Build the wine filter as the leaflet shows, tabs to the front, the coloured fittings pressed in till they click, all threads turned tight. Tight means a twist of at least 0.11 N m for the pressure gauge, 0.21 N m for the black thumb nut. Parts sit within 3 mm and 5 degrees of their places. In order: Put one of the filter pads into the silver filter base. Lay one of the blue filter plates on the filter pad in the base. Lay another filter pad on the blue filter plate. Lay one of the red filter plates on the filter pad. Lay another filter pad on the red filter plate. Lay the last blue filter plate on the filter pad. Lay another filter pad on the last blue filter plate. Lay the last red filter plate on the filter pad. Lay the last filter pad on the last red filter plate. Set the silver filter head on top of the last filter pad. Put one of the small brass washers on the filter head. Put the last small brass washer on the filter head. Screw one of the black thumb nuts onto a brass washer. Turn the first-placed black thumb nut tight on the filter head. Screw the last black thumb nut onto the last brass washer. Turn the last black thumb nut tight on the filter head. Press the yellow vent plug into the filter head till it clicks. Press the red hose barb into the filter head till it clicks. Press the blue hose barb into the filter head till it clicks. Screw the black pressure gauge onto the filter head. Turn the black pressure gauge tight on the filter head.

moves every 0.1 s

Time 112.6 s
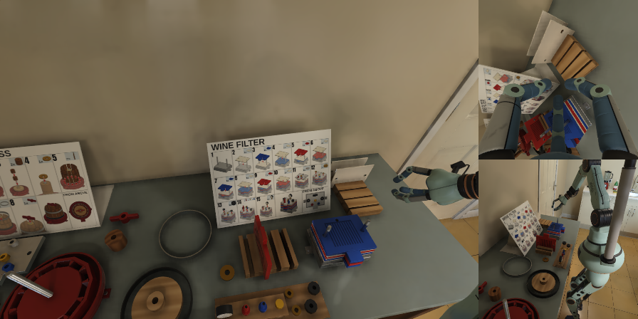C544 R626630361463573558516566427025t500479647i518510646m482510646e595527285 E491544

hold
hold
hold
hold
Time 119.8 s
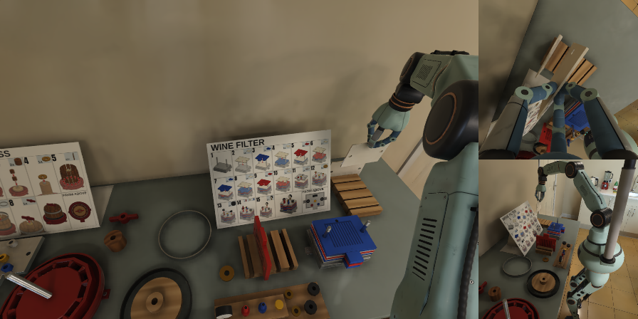C543 R614615394496599514521514403000t500490646i505504646m495504645e580538310 E491544

R507507480519492505500
R507508476521492506500
R508509476521494507500
R507511478520496507500
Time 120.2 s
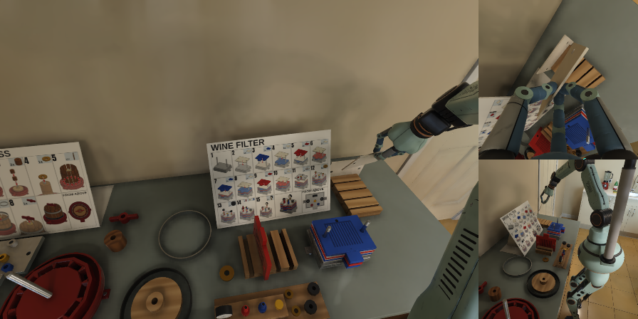C543 R617618385485589542527545415000t500490646i505504646m495504645e581525296 E491544

R505512480519497506500
R503510484515498505500
R502507489512499504500
R501505493509499503500
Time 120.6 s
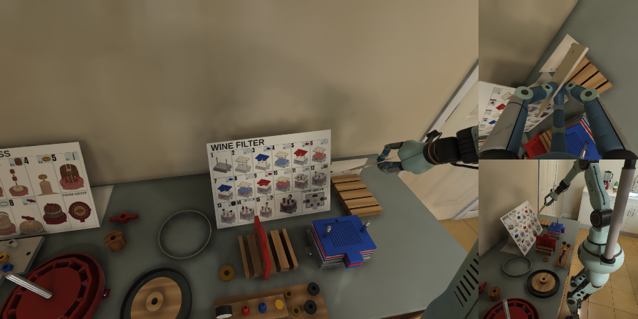C543 R618622379478577560525564427000t500490646i505504646m495505645e584523290 E491544

R500503496505500502500
R500501498502500501500
hold
hold
hold
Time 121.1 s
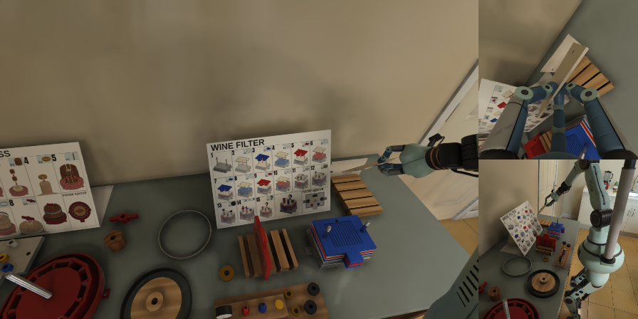C543 R618622378477575562525566429000t500490646i505504646m495505645e585523289 E491544

B499502500
B495506500
B490512500
B485519500
